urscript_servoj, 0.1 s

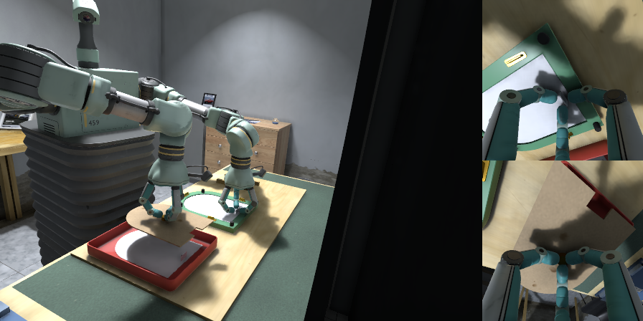R joints 104 22 -113 95 -110 94 -59, 518 -120 90, 2 -13 -99, 18 -98 13, 12, tips 0 -14 132, 12 7 132, -12 7 133. L joints 76 23 -77 79 -143 115 23, 571 127 30, 0 1 -100, 99 13 0, 19, tips 0 18 133, 15 -9 132, -15 -9 133. Torso joints 334. Base. Camera 984 -553 443, -50 82 -30, 84 54 8
servoj([1.8074, 0.3777, -1.9699, 1.6498, -1.9248, 1.6319, -1.0268]) # right
rq_move(233) # right
set_thumb([0.000, -0.014, 0.132]) # right
set_index([0.012, 0.007, 0.132]) # right
set_middle([-0.012, 0.007, 0.133]) # right
servoj([1.3180, 0.4038, -1.3524, 1.3811, -2.4985, 2.0122, 0.4088]) # left
rq_move(221) # left
set_thumb([0.000, 0.018, 0.133]) # left
set_index([0.015, -0.009, 0.132]) # left
set_middle([-0.015, -0.009, 0.133]) # left
set_torso([0.334])
set_base([0.000, 0.000, 0.0000])

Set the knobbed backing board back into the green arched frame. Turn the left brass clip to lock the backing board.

rq_move(255) # right
set_thumb([0.000, -0.008, 0.128]) # right
set_index([-0.002, 0.004, 0.123]) # right
set_middle([0.003, 0.000, 0.120]) # right
servoj([1.3214, 0.4039, -1.3525, 1.3819, -2.4972, 2.0151, 0.4080]) # left
set_index([0.015, -0.009, 0.133]) # left
set_base([0.000, 0.000, -0.0001])
